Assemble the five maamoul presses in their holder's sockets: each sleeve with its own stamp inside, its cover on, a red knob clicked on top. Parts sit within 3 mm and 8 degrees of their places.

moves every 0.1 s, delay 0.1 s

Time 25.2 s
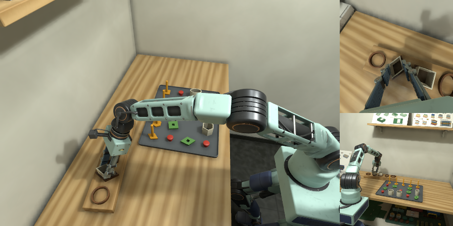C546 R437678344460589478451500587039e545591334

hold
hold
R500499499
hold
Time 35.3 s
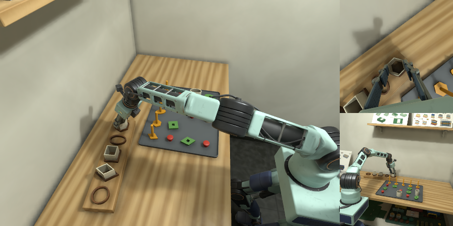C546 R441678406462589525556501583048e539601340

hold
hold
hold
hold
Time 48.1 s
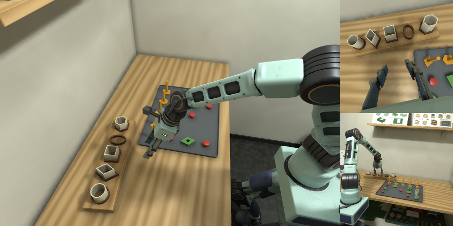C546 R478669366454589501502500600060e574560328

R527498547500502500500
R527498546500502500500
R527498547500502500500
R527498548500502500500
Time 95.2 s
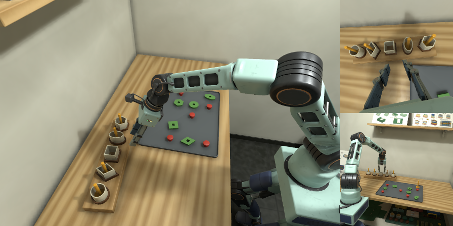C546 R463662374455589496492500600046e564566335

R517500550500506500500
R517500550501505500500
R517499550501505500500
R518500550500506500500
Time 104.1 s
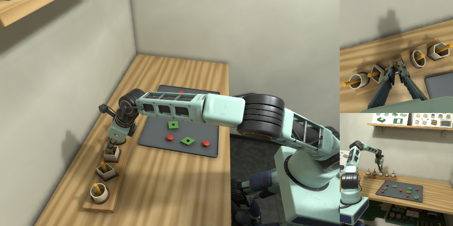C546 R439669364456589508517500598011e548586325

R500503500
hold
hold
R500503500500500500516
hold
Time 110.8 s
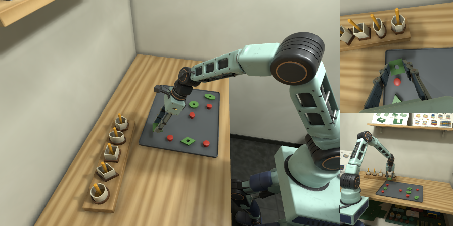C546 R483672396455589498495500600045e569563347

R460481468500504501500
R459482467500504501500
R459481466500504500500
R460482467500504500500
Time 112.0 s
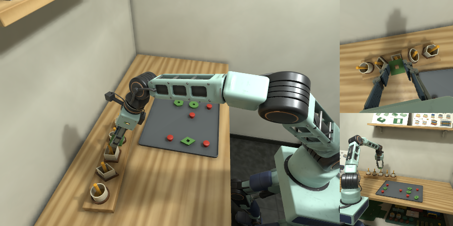C546 R448654364455589503507500600045e558573327

hold
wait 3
R491502501
R481504502
R478507503
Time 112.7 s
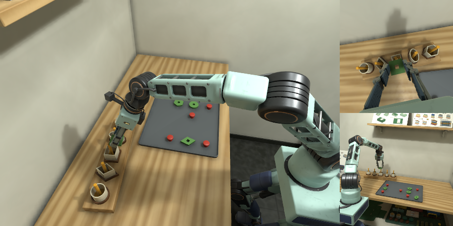C546 R446654364455589503507500600045e557575327

R480508503
R487508502
R494510501
R499512500
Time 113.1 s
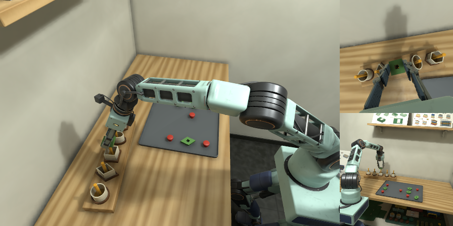C546 R438658365455589503507500600045e550582330

R500516500
R500521500500501500500
R500524500
R500520499
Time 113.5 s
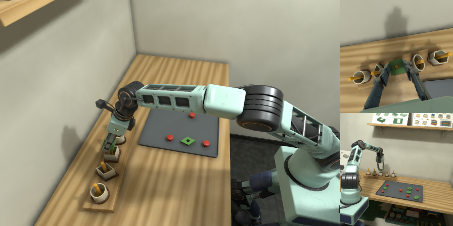C546 R438665365455589503507500600045e549584329

R500513500
R500507500
R501506500
R500504500
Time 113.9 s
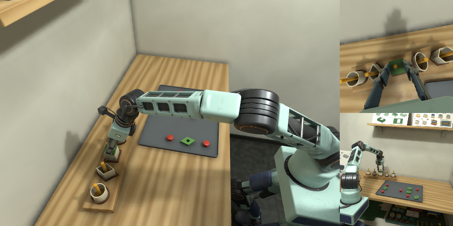C546 R438671365455589503508500600045e548586329

hold
hold
R500504500501500500516
hold
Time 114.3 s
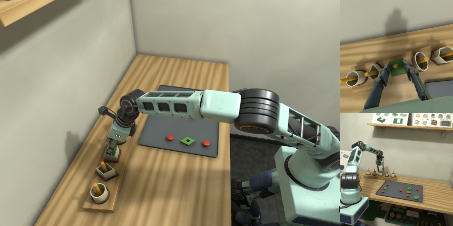C546 R438671365455589503508501600045e548586329

R499502500
R500499500500500500500
R500499500
hold
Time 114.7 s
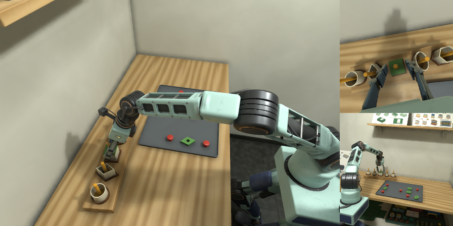C546 R438672364455589503507500600061e547586329

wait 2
R509497499
R519494499
R533490500
R544491501
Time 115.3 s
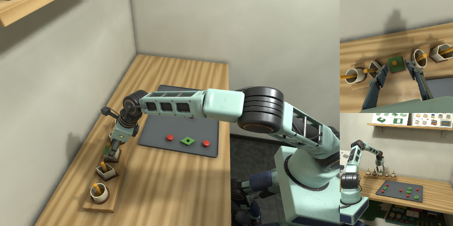C546 R442671365455589504508500600061e550583328

R551493504500497499500
R552498508500493499500
R551502512500489499500
R551504513499485499500
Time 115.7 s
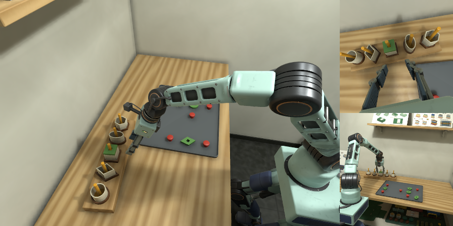C546 R462668367454589502503500600061e564567329

R549505514499483499500
R547507516499483499500
R547509517500482499500
R546510517500481499500
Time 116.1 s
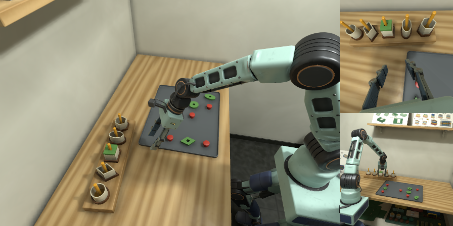C546 R484670375455589491480500598061e575558341

R547510517499482499500
R547510518499483499500
R545509518499484500500
R543510517500486500500
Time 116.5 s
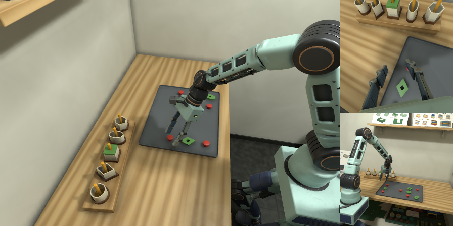C546 R503675383459589480455500589061e581556351

R534508513500490499500
R524505509500494499500
R513503506500497499500
R507502503
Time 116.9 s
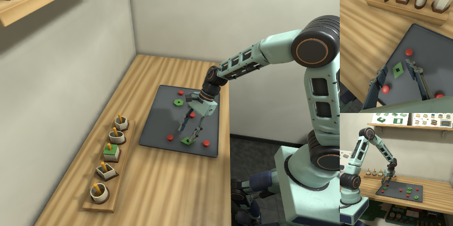C546 R518678390463589474441499581061e583556357

hold
hold
hold
R500500500500499500500
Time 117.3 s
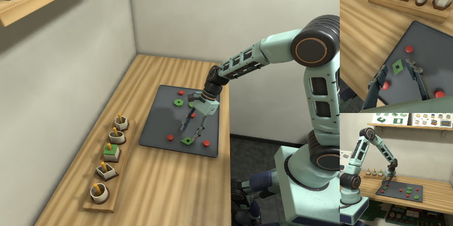C546 R520678391464589473440500580061e583556357

hold
R500500500500500500500
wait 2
R500509500500500500492
R500518500
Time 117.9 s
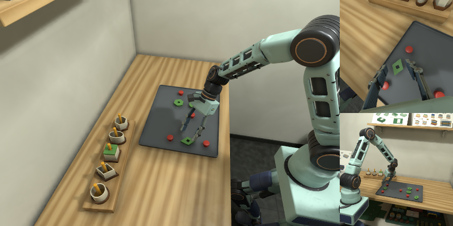C546 R520678391464589473440500580061e583556357

R499523499
R500522499
R500515500
R500508500
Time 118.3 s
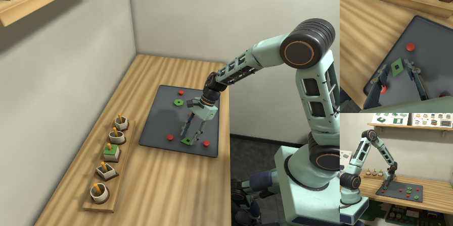C546 R520687390464589473440500580053e579560361

hold
hold
hold
R500500500500500500460
R500500500500500500460
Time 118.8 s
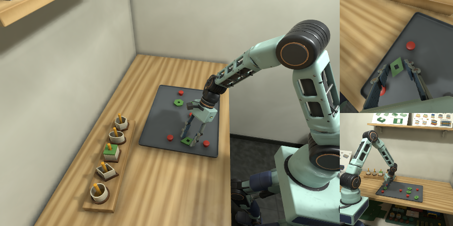C546 R520689390464589473440500580053e578561361

R500500500500500500460
R500500500500500500460
R500500500500500500490
R500500500500500500490
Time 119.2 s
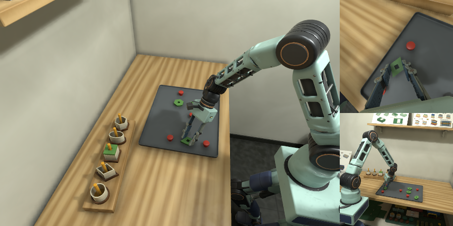C546 R520689390464589473440500580039e578561361

R500500500500500500490
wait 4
R494494497
R486488493
R475481486
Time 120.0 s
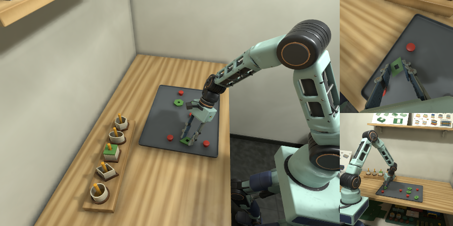C546 R518688389464589473440500580038e578560361

R465477480500501500500
R459476477500502500500
R458479477500502500500
R457479477500502501500
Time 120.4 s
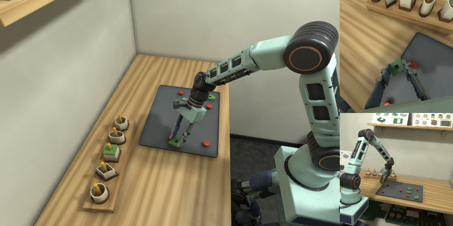C546 R504678380464589474441500581038e578559354

R456480476500503501500
R457482476500503500500
R456482476500503500500
R456482476500503501500
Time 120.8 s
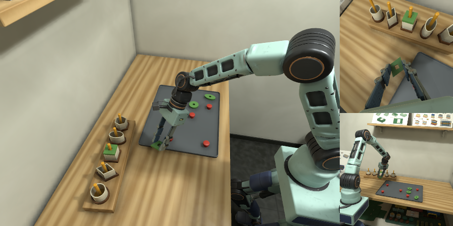C546 R485670369463590475445500583038e574560347

R457482476500503501500
R456482476500503501500
R457482477500503501500
R458482478
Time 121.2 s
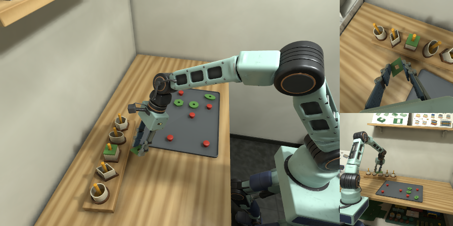C546 R466662357462590477448500586038e567564340

R461484479500502501500
R469488483
R478491488500501501500
R487494493
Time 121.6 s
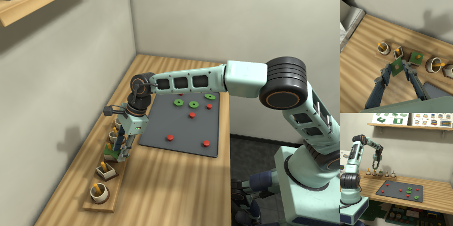C546 R452655348461590478450500587038e560571336

R493497497
hold
hold
hold
hold
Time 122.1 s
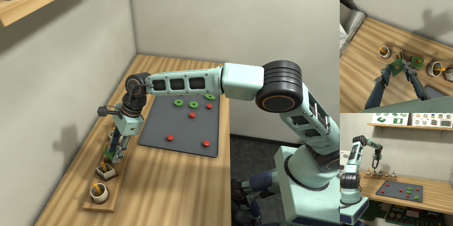C546 R449654347461589478451500587038e558573335

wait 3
R492501499
R483502497
R476505496
R473506496
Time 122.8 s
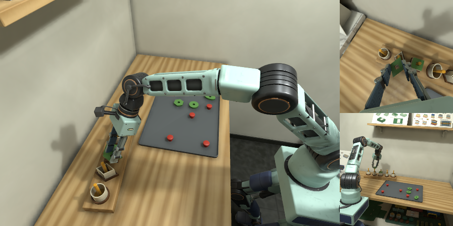C546 R446654346461589478450500587038e555576335

R479507497
R488507498
R495507499
R498509500
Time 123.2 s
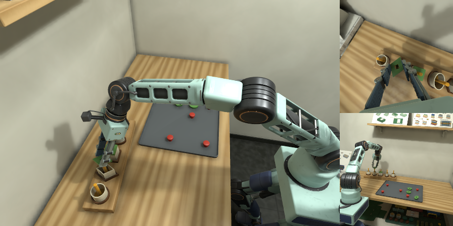C546 R437657344461589478450500587038e548584337

R500515500
R500519500
R500521500
R500520500
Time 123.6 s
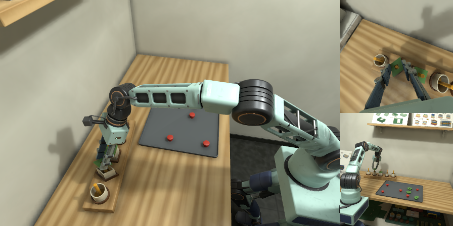C546 R437664344461589478451500587038e547586336

R501515500
R501512500
R500507500
R500505500
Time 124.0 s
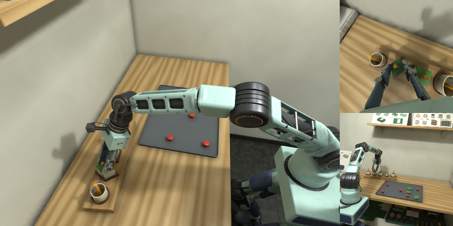C546 R437670344461589478451500587038e546588336

hold
R500503500
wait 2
R500503500500500500516
hold
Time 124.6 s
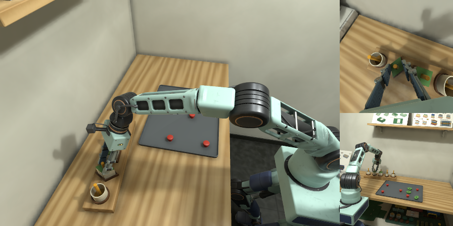C546 R437671344460589477450500587039e546588336

hold
hold
hold
hold
R506493503
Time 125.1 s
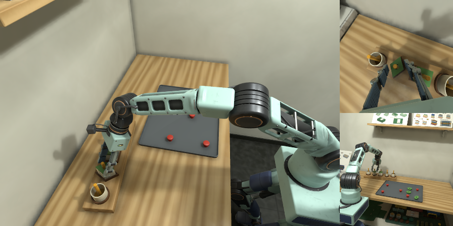C546 R437672344460589477450500587055e546588336

R513484507
R523474515
R531470522500500499517
R535472529
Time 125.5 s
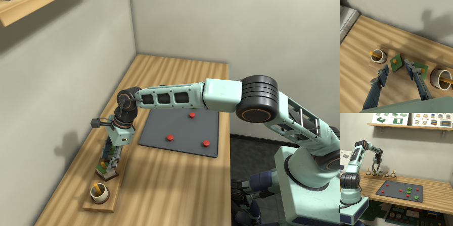C546 R442666348460589478451500587055e551581337

R537478535
R536487540500501500500
R535494542500503500500
R532500543500504499500
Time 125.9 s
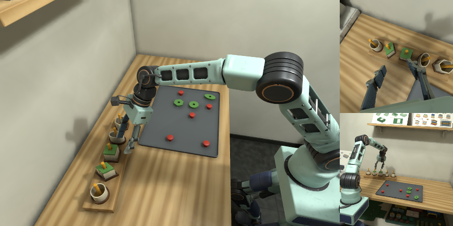C546 R457656363460589478451499587072e561570342

R530505544500504499500
R530510546500505499500
R528512546500505499500
R527513546500505499500
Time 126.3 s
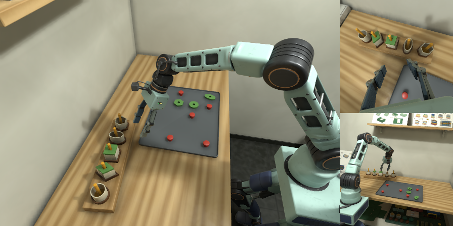C546 R470658383459589481457500590072e566566349

R528514546500505500500
R528514546500505500500
R528514546500505500500
R528514546500505499500
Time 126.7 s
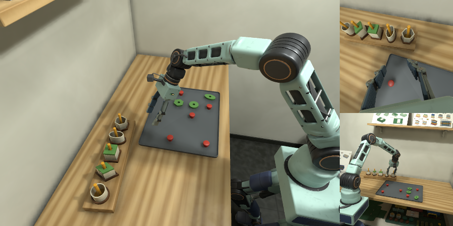C546 R481664404457589484464500593072e567567357

R528513545500505500500
R527513545501505500500
R528514545501505500500
R528513545500505500500
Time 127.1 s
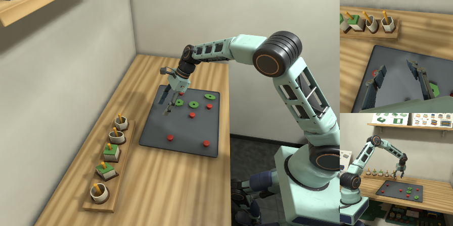C546 R492670424457589487471500596072e568570368

R530513546500505500500
R529512545501504500500
R528512542501504500500
R522509532500503500500
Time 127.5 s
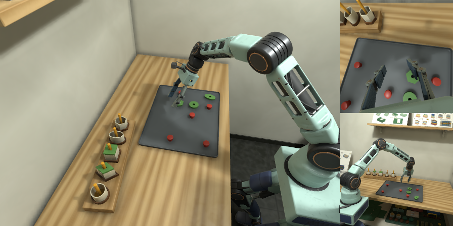C546 R504675445456589490478500597072e569576379

R518507524500502500500
R510504514
R505502507
hold
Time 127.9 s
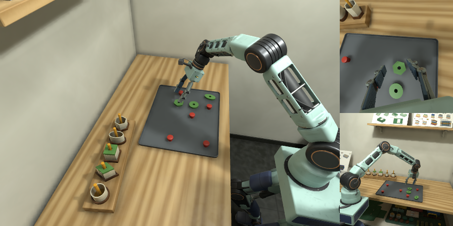C546 R512678456456589491481500598072e571581387

R501500501
hold
hold
hold
R500509500500500500492
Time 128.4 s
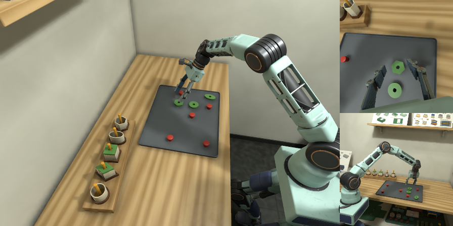C546 R512679457456589491481500598072e571581387

R500518500
R500523500
R500521500
R501515500
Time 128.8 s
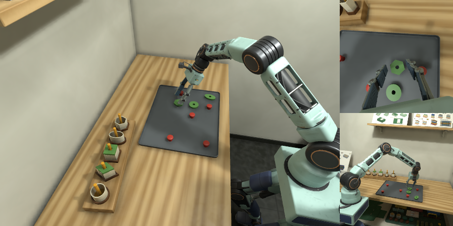C546 R512685457456589491481500598064e570584389

R501508500
hold
hold
R500500500500499500460
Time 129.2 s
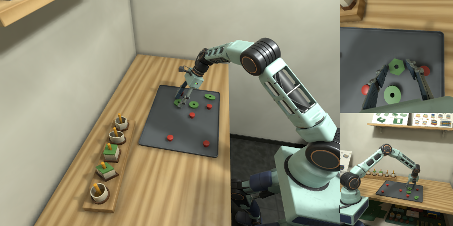C546 R512689457456589491481500598064e569585390

R500500500500499500460
R500500500500500500460
R500500500500500500460
R500500500500500500490
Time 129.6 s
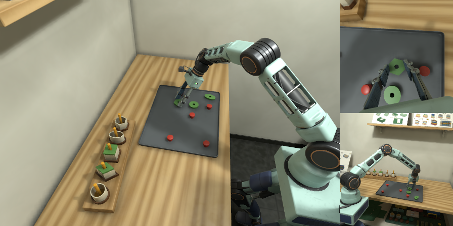C546 R512689457456589491480500598049e569585390

R500500500500500500490
R500500500500500500490
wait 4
R495494495
R488488490
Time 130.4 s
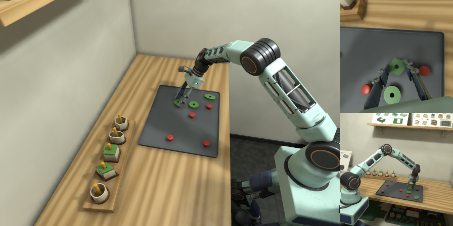C546 R512689457456589491480500598048e569585390

R477481482501502500500
R469477475500505499500
R464476471500509499500
R463479471500512500500
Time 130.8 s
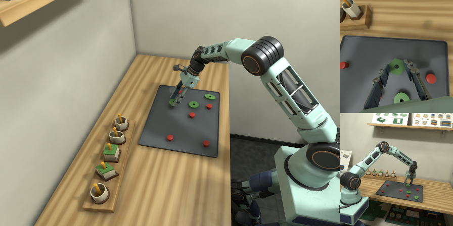C546 R503682449455589493484500599048e567580382

R462480470500515500500
R462480470500516500500
R463481471501517500500
R462482470501518500500
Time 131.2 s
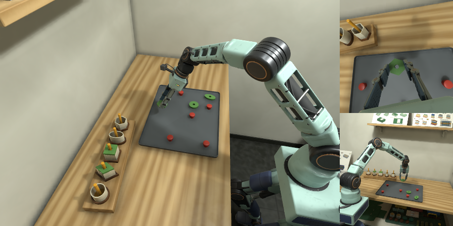C546 R488673435455589502504500600048e563574367

R461482469500518500500
R462482470500518500500
R462482470500518500500
R462482470501516500500
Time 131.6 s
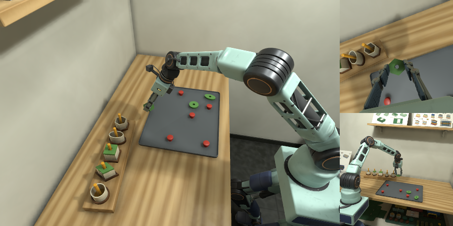C546 R472665421457589514531500595048e557574349

R463484472500514500500
R465485473500513500500
R473488479500510500500
R481491485500506501500
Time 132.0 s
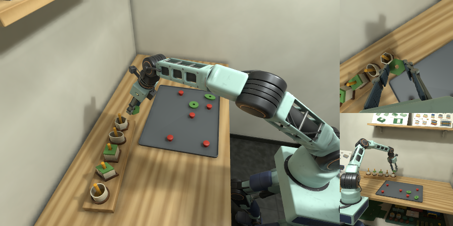C546 R456657408462589523551500586048e550581337

R489495492500503501500
R494497496
hold
R499500500500500500500
